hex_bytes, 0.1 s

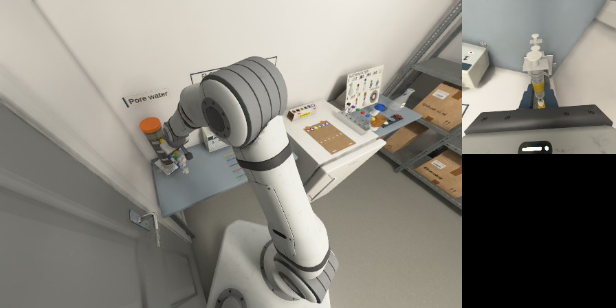R -267 559 461, -36 88 31, -65 0 -76, 20. Camera 802, 0 79 62, 100 0 0

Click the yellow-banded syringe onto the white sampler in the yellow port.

800800800800800800FFF
